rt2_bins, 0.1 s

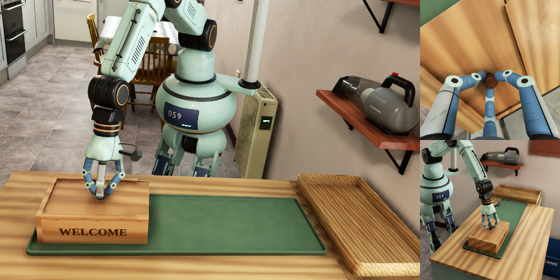R 625 47 820, 20 5 -98, 85 -50 14, 19, tips 0 -16 146, 15 9 145, -16 9 146. Base. Camera 1280 524 1365, -86 -28 -43, -36 92 13

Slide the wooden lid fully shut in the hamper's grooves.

0 128 128 129 128 128 128 245 128 118 133 139 135 134 116 136 135 128 128 128
